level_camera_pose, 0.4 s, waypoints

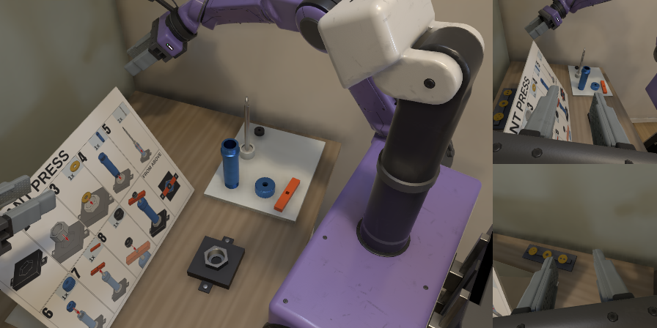R -247 618 856, -81 59 -5, -6 0 100, 46. L -306 533 421, 51 31 80, 84 0 -54, 42. Base. Camera 871, 0 74 67, 100 1 0
R438654464419559495494500600046 L424633355551531580584500446042 B500500500

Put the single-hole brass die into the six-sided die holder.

R439654464419558495494500600046 B536500511
